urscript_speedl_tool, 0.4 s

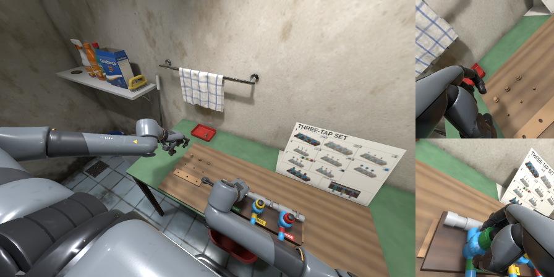R 113 600 265, 0 100 1, 75 0 66, 37, tips 16 19 123, 26 74 125, 6 72 124, -14 43 56. L -143 522 460, 0 100 1, -61 1 -79, 22, tips 17 -19 107, 26 -73 109, 6 -44 74, -13 -40 66. Base. Camera 704, 0 69 72, 100 0 0

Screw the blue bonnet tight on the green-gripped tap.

speedl(in_tool([0.000, 0.003, -0.002, -0.02, 0.00, -1.19]), a=5) # right
rq_move(138) # right
set_thumb([-0.001, -0.019, 0.002]) # right
set_index([0.000, 0.016, 0.001]) # right
set_middle([0.000, 0.015, 0.001]) # right
set_ring([0.000, 0.000, 0.000]) # right
speedl(in_tool([0.000, 0.000, 0.000, 0.00, 0.00, 0.00]), a=5) # left
rq_move(196) # left
set_thumb([0.000, 0.000, 0.000]) # left
set_index([0.000, 0.000, 0.000]) # left
set_middle([0.000, 0.000, 0.000]) # left
set_ring([0.000, 0.000, 0.000]) # left
set_base([0.000, 0.000, 0.000])
